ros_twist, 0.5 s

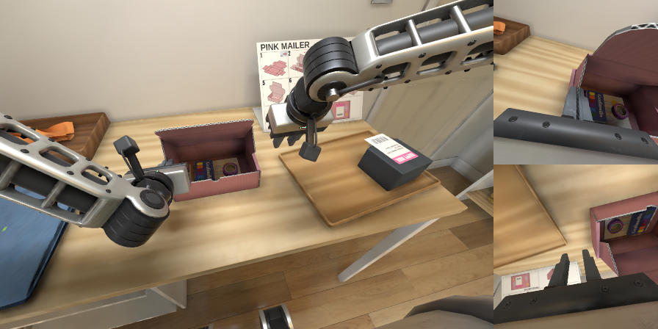R 441 -180 949, 43 0 -90, 0 100 0, 26. L 463 97 910, 90 0 -43, 0 -100 0, 2. Base. Head -13 46. Camera 118 -18 1229, 68 -15 -72, -22 -98 0

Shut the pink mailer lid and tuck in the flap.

right_twist: {linear: {x: 0.026, y: 0.025, z: 0.135}, angular: {x: -0.18, y: 0.45, z: 1.00}}
right_gripper: {position: 0.042}
left_twist: {linear: {x: 0.000, y: 0.000, z: 0.000}, angular: {x: 0.00, y: 0.00, z: 0.00}}
left_gripper: {position: 0.000}
cmd_vel: {linear: {x: 0.001, y: 0.000}, angular: {z: 0.000}}
head: {pan: 0.00, tilt: 0.00}
